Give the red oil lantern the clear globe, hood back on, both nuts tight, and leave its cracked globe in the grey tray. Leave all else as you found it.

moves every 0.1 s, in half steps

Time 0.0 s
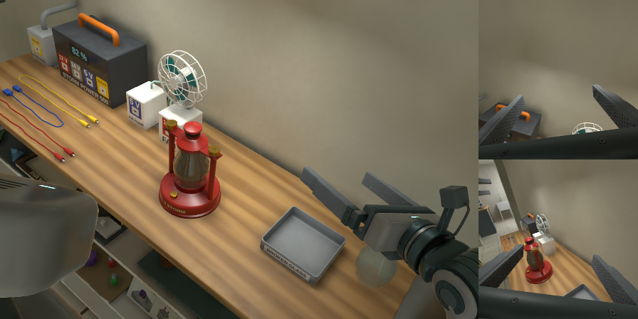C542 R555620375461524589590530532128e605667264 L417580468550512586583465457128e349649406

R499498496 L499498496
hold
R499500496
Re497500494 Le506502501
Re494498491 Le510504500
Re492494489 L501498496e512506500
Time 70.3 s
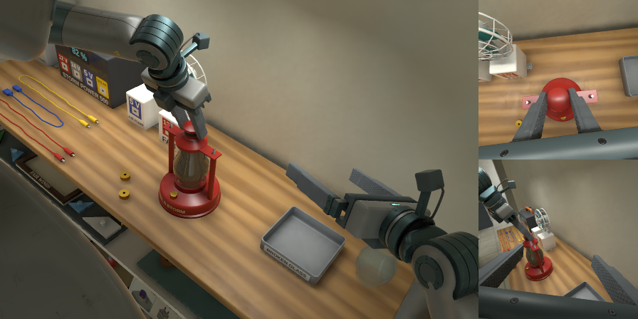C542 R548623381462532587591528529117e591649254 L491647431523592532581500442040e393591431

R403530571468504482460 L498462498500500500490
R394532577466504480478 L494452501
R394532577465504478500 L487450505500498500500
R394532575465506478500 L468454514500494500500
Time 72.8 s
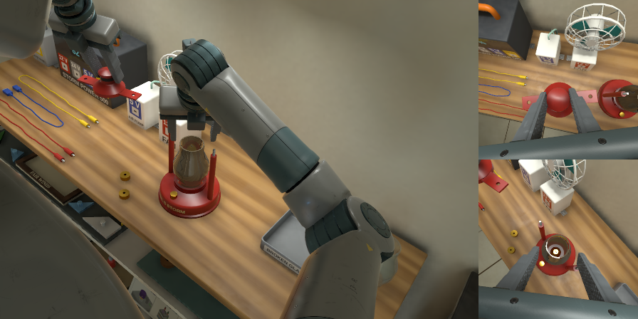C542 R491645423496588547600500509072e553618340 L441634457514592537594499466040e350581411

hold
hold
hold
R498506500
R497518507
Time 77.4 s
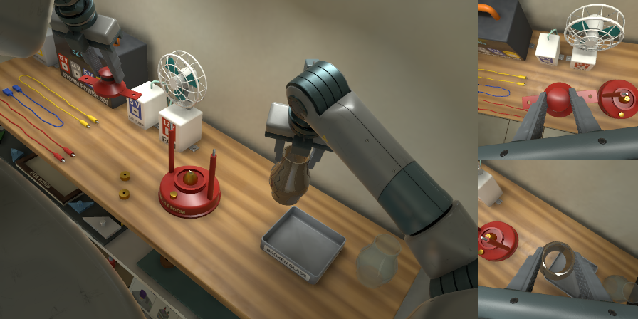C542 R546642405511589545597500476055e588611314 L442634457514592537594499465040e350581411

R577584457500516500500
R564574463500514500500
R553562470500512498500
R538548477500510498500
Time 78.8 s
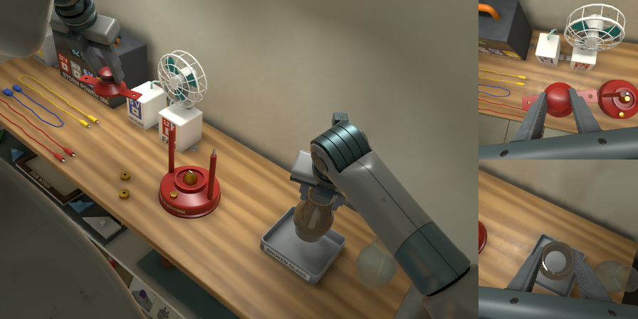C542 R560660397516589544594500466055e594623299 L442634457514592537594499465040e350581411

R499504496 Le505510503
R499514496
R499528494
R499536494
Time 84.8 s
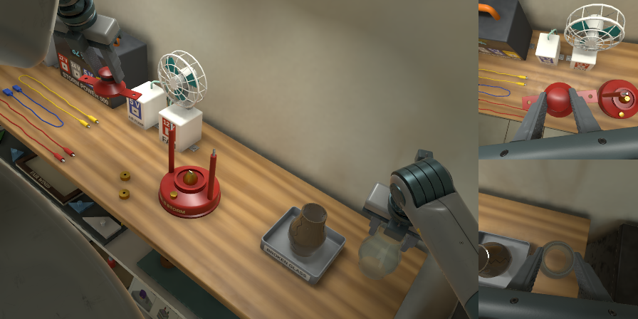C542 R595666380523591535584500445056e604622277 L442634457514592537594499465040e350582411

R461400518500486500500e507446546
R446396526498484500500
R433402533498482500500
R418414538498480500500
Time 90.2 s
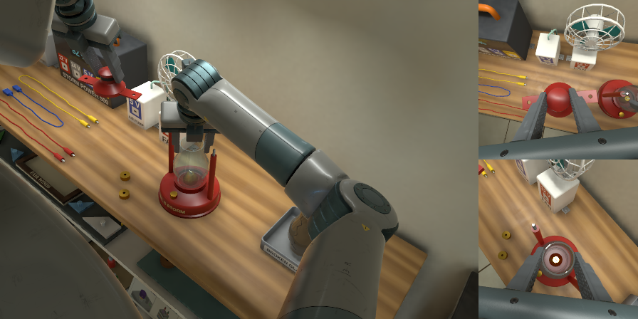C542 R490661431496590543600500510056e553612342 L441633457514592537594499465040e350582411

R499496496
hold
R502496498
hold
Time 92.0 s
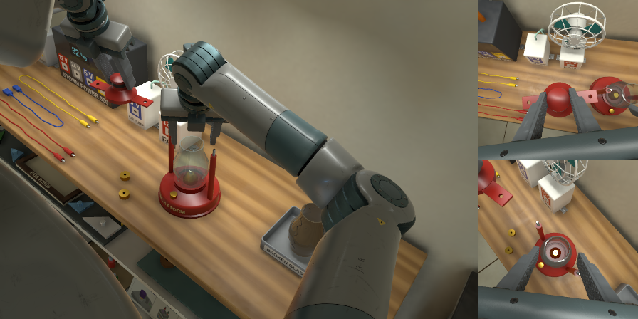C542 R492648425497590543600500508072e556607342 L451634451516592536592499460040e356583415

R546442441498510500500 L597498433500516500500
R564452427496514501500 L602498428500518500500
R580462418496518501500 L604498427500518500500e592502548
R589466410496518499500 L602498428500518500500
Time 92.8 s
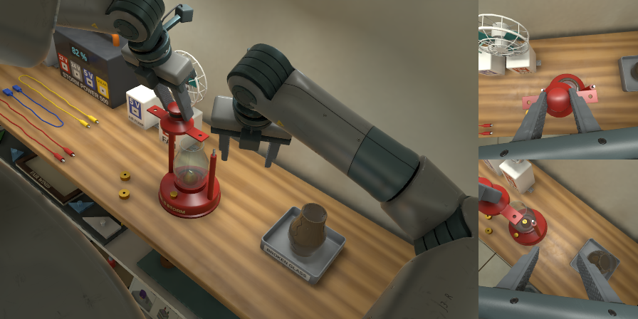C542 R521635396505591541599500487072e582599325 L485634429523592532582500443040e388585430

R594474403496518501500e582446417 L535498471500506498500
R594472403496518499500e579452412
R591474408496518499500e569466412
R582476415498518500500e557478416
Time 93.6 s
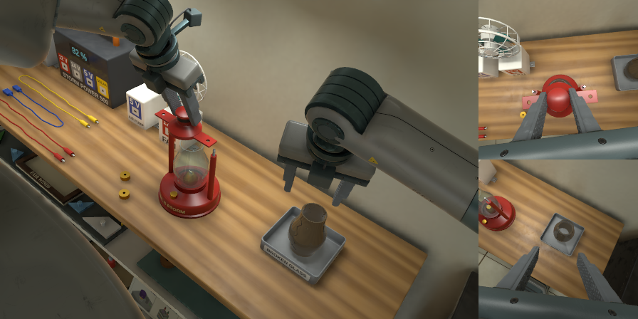C542 R546628371512592538595500470072e604586298 L488634426524592532581499442040e392585431

hold
R501498496
hold
hold
L504498499
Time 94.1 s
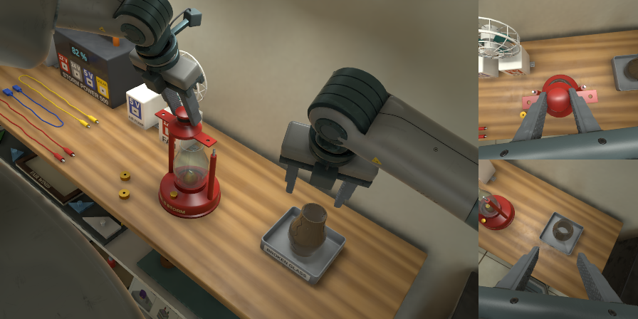C542 R546628371512592537595500470072e604585297 L488634426524592532581499442040e392585431

L507500505500500502500
R500498498 L512504512
L515508517502500502500
L515516517
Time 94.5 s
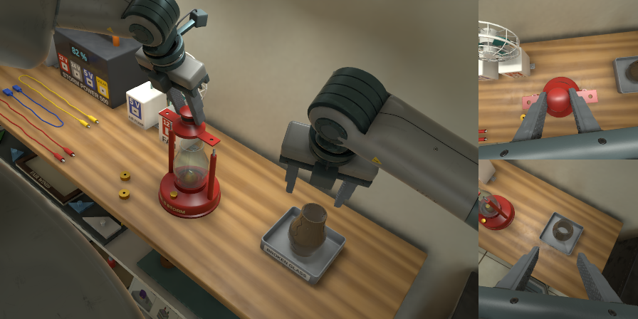C542 R546628371512592537595500470072e604584297 L490635429523592532581500442040e394585431

L513520514
L510524508
L505524503
L502520500
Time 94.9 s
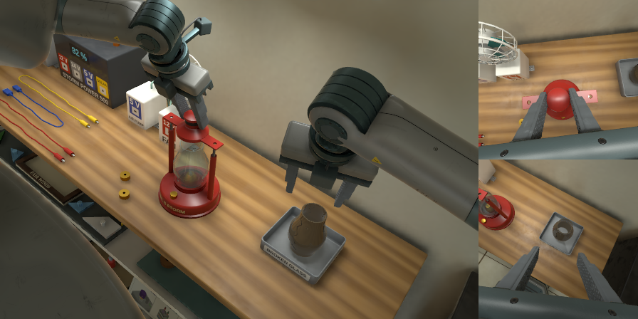C542 R546628371512592537595500470072e604584297 L492640431523592532581500442040e395588432

L500514498
hold
hold
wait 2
L501500496
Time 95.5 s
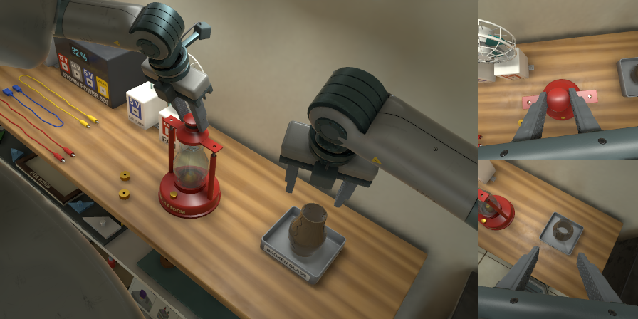C542 R546628371512592537595500470072e604584297 L492642431523592532581500442040e395589431

L502504498
L502508498
L500510498
L499510496
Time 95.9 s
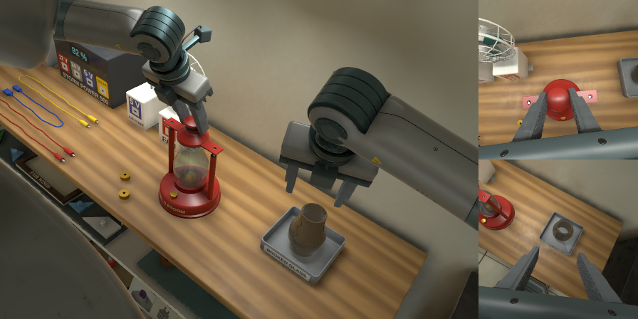C542 R546628371512592537595500470072e604584297 L492644431523592532581500442040e395590431

L499510496
L499510496
L499510496
L500510498
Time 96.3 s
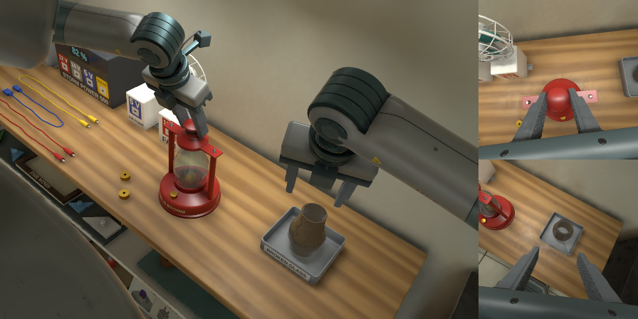C542 R546628371512592537595500470072e604584297 L492646431523592532581500442040e395591431

L500508498
L500508498
L499508496
hold
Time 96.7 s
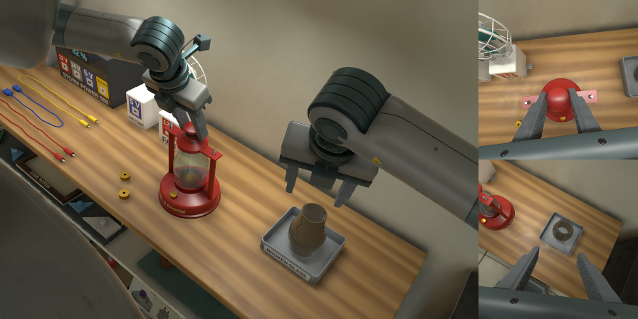C542 R546628371512592537595500470072e604584297 L492648431523592532581500442041e394592431

L500496498
hold
hold
hold
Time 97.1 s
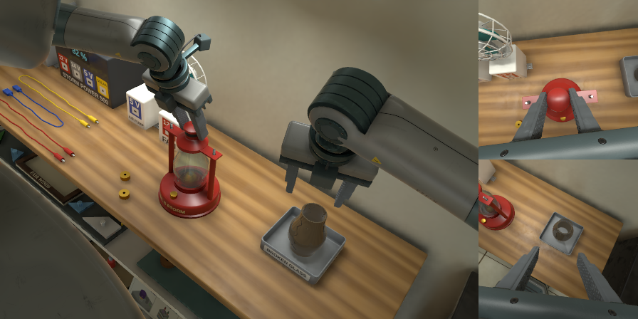C542 R546628371512592537595500470072e604585297 L492648431523592532581500442040e394592431

L499498496
hold
L499498496500500500515
hold
hold
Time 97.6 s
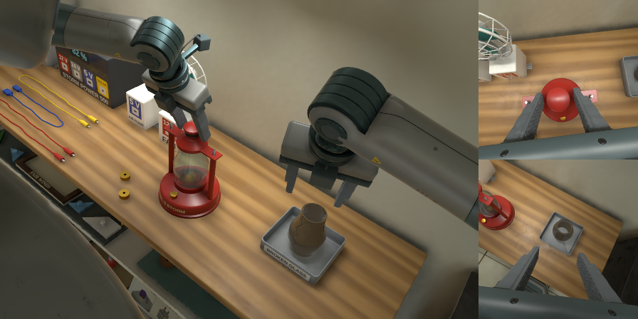C542 R546628371512592537595500470072e604584297 L492648431523592532581500442055e394592431

hold
hold
L499492494
L497484493
L492470487
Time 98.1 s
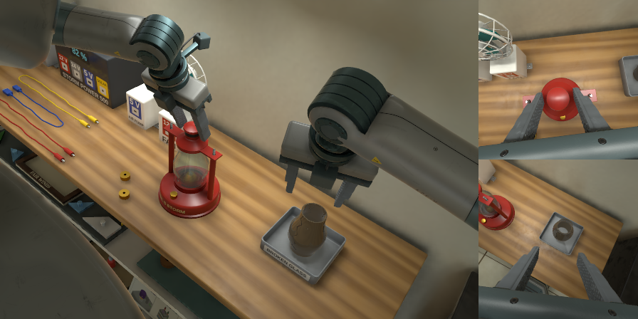C542 R546628371512592537595500470072e604584297 L491647431523592532581500442055e394592431

L487458484
L472450481496496503500
L454450482493492503496
L430464483487488505500
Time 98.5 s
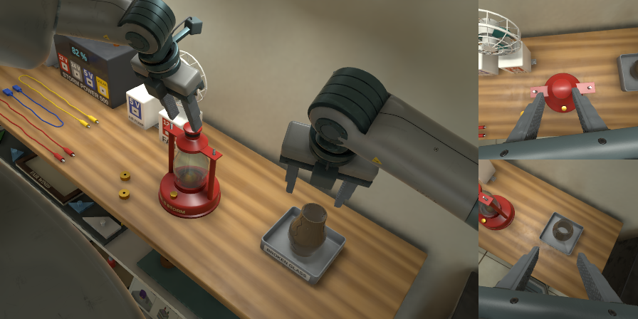C542 R546628371512592537595500470072e604584297 L485638428521593530583500444051e392588431

L412480484485486505490
L404508486481484508500
L406536487481482508500
L423568490481482508500
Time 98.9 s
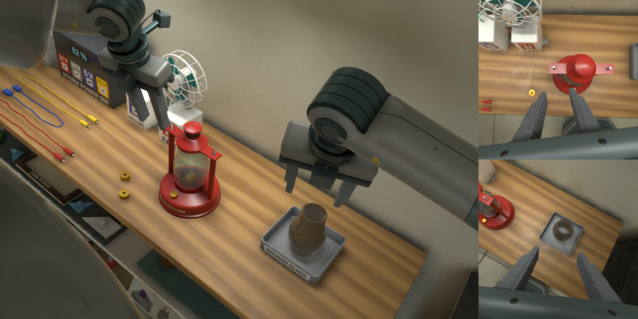C542 R546628371512592537595500470072e604584297 L469641426515596522588497453041e378587427

L437592491481482508500e455520478
L450608493481482510500
L456616492481480510500
L458620492483480509500
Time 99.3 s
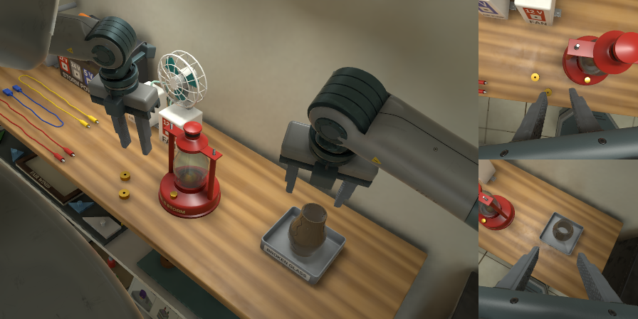C542 R546628371512592537595500470072e604585297 L460661425508599511593497464041e370591423

L458620494483480509500
L460610493485484509500
L466596494487486508500
L477570494491490508500
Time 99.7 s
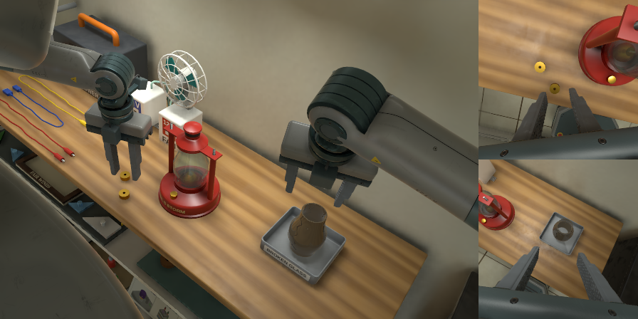C542 R546628371512592537595500470072e604585297 L453680424501600502597499474041e368598421

L485548495495492505500
L491524496
L495510497498498500500
hold
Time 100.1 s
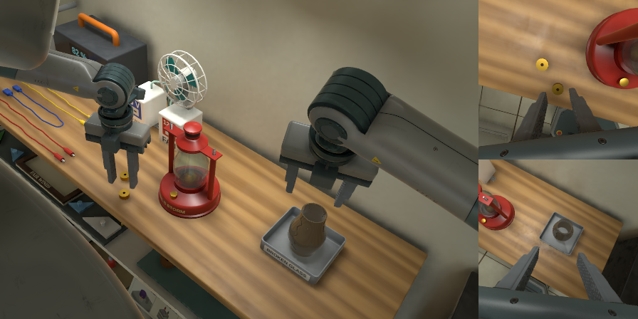C542 R546628371512592537595500470072e604585297 L451685424500600500597500477041e368600421

hold
hold
hold
L500504498502494500500
L500512498502488500500
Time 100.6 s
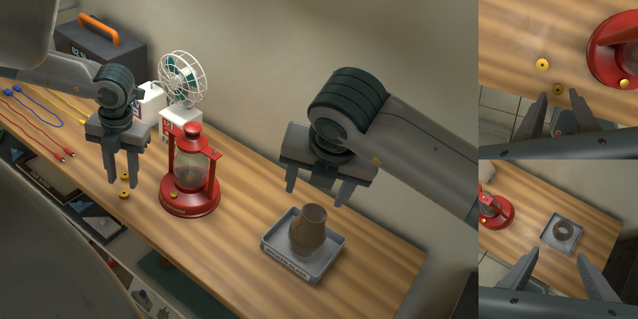C542 R546628371512592537595500470072e604585297 L451686424500600500598500478041e368601421

L500524498500480500500
L500530498500478500500
L500534498500478500500
L500534498502482500500e511510502
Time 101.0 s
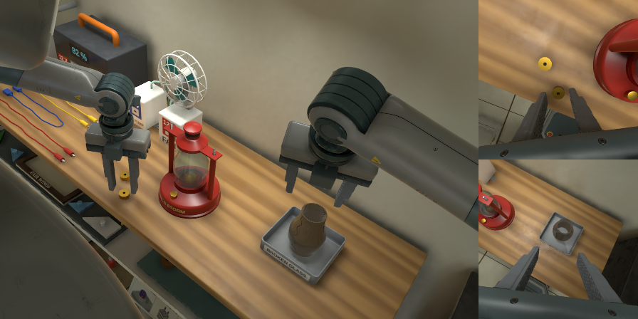C542 R546628371512592537595500470072e604585297 L451692424500600500600500491041e369603421

L502530498502488500500
L500522498500492500500
L500514498500496500500
L500508498
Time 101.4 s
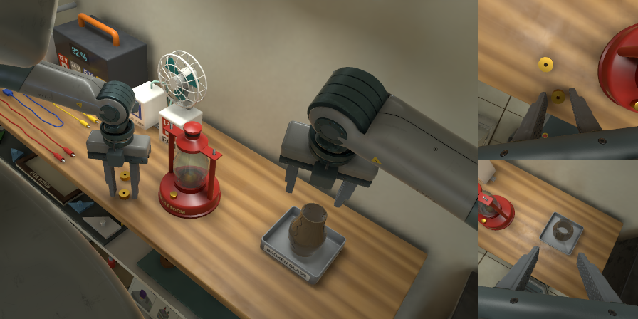C542 R546628371512592537595500470072e604584297 L451696424500600500600500496041e370604421

hold
hold
hold
L501498496500500500460
L499498496500500500460
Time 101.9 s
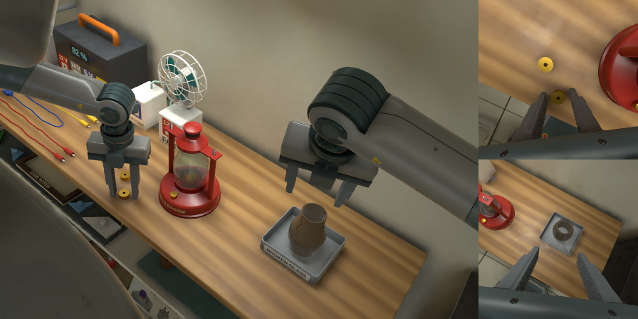C542 R546628371512592537595500470072e604584297 L451696424500600500600500496031e370604421

L500498498500500500469
L500498498
hold
L500490498
L500478498502498500500
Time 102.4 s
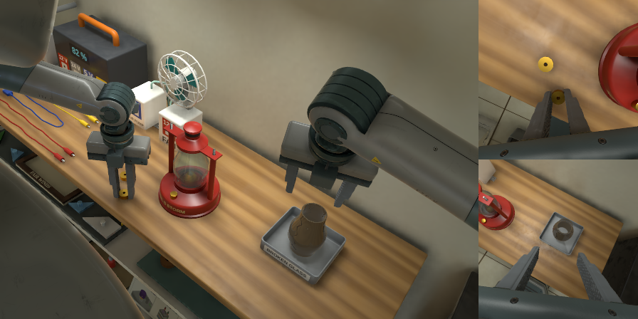C542 R546628371512592537595500470072e604584297 L451696424500600500600500496023e370604421

L502452498502492500500
L501428496500486500500
L502400498500478500500
L502380498500472500500
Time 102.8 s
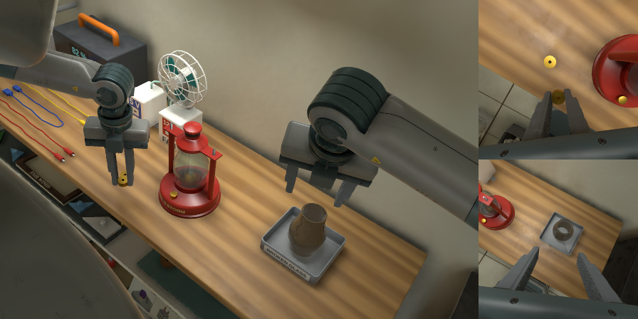C542 R546628371512592537595500470072e604584297 L451685424500600501600500504023e368600421

L504366497500466502500
L506360497498462502500
L507358497498460500500e514454512
L511360496498460500500e515452514
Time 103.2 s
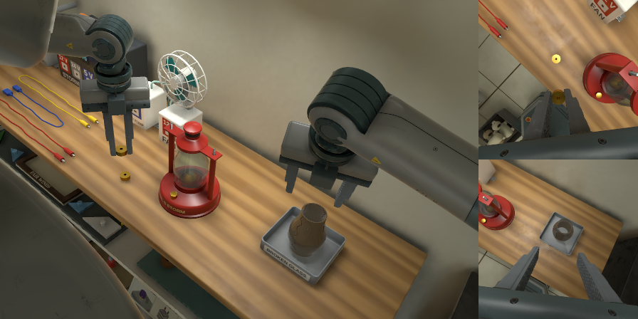C542 R546628371512592537595500470072e604585297 L452658424500600500596500530023e367593421

L521366494500460500500
L537380493500460500500
L561406491500460502500
L586432490500460502500
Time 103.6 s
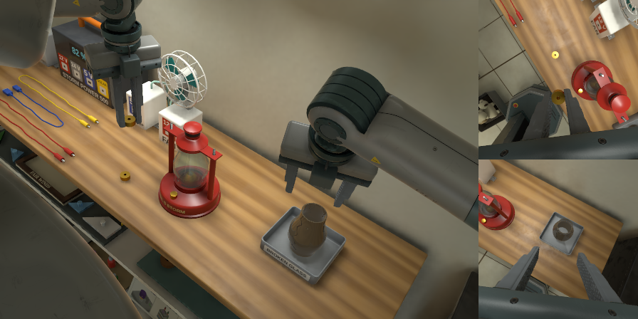C542 R546628371512592537595500470072e604584297 L458639424500600500587500550023e375586425

L612460489500460500500
L628482486500460500500
L636494485500460500500e640496531
L637498484500460500500e637474523
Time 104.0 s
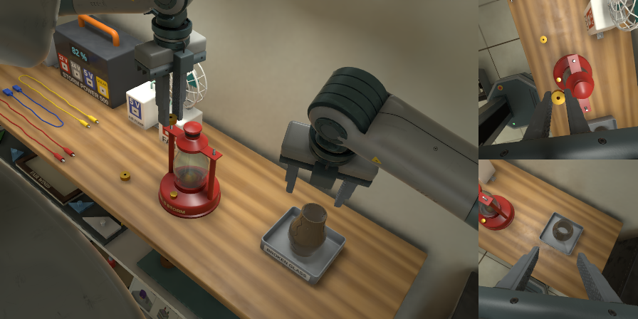C542 R546628371512592537595500470072e604584297 L480634422499600500572501570023e398585432

L625498485502464498500e623474514
L608500488502468498500e605484507
L577502490502476498500e577496500
L552502494502484498500
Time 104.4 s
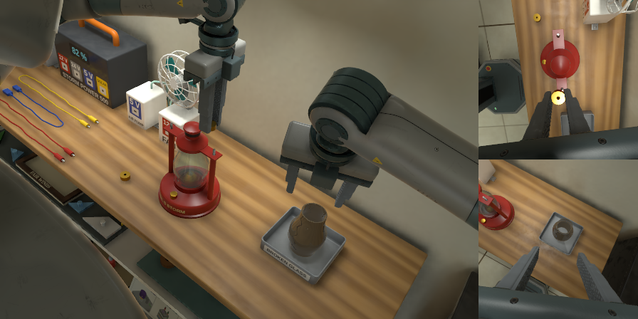C542 R546628371512592537595500470072e604584297 L501635420499600500555501584023e418581434

L526502497502490498500
hold
hold
hold
hold
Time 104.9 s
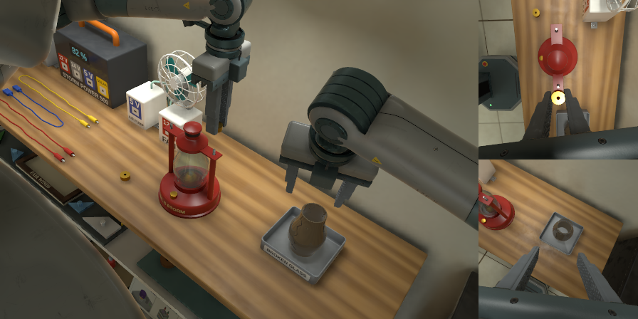C542 R546628371512592537595500470072e604584297 L503635420500600500552500585023e421582434

hold
hold
L498498498
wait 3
L499506496
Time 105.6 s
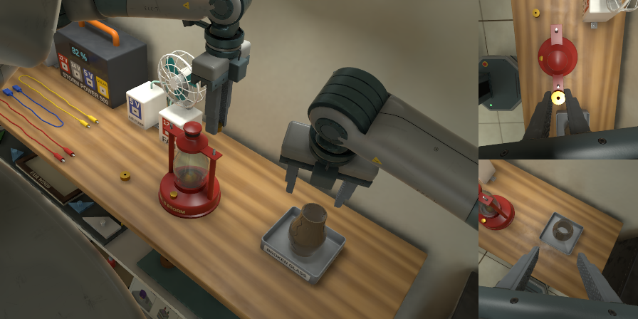C542 R546628371512592537595500470072e604584297 L503635420500600500552500585023e420582434

L499514496500502500500
L499528496
L498538498500502500500
L498542498
